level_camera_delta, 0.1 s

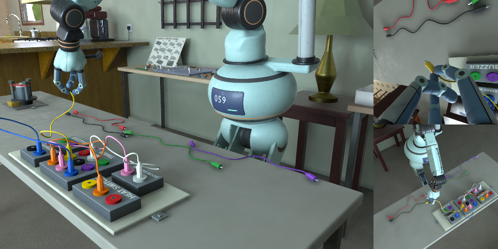R -370 195 1049, -16 93 34, 4 35 -94, 15, tips 0 29 102, 8 0 143, -9 1 144. Base. Camera 1068, 0 28 96, 100 1 0

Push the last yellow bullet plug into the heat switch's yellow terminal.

R539488469484504502485t500500500i488500494m512499494 B500500500
